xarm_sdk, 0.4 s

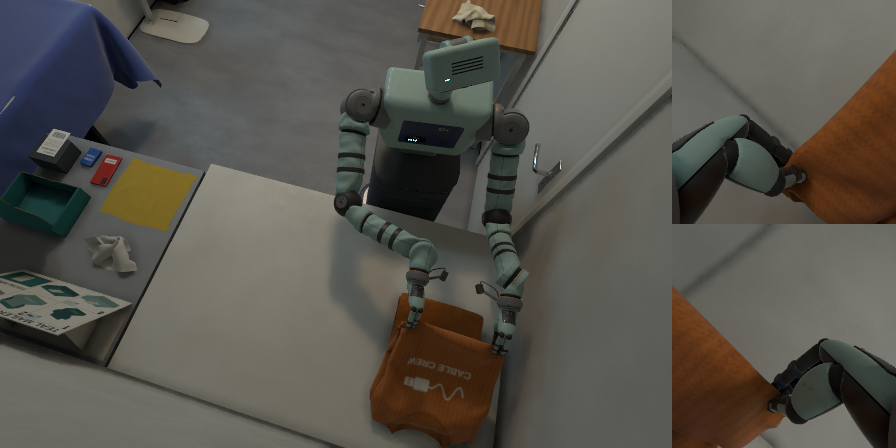R 699 0 214, 70 -7 -71, 71 -9 70, 1, tips 9 27 104, 18 39 104, 3 42 107. L 733 234 214, 71 -2 -71, -70 9 -71, 1, tips 17 -27 105, 18 -42 105, 3 -39 106. Base. Camera 931 -185 1315, -42 -6 -91, -15 99 1
right.set_servo_cartesian([699.4, 0.1, 213.9, 135.5, -1.1, 83.5])
right.set_gripper_position(7)
right.move_thumb(8.7, 27.1, 103.8)
right.move_index(17.9, 38.8, 104.3)
right.move_middle(3.5, 41.8, 107.4)
left.set_servo_cartesian([732.8, 233.6, 214.0, -134.9, 2.6, -94.5])
left.set_gripper_position(12)
left.move_thumb(17.4, -26.5, 104.8)
left.move_index(18.2, -41.8, 105.4)
left.move_middle(3.4, -38.8, 105.7)
base.move(0.0, 0.0, 0.0)

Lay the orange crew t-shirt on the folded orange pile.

right.set_servo_cartesian([680.3, 2.6, 196.3, 136.2, -0.8, 83.0])
right.set_gripper_position(0)
right.move_thumb(19.3, 68.6, 78.5)
right.move_index(12.9, 12.0, 85.5)
right.move_middle(5.1, 23.9, 95.7)
left.set_servo_cartesian([713.1, 236.2, 196.3, -136.1, 2.6, -94.6])
left.set_gripper_position(0)
left.move_thumb(19.4, -69.9, 78.7)
left.move_index(13.2, -11.3, 85.6)
left.move_middle(5.2, -23.7, 95.4)
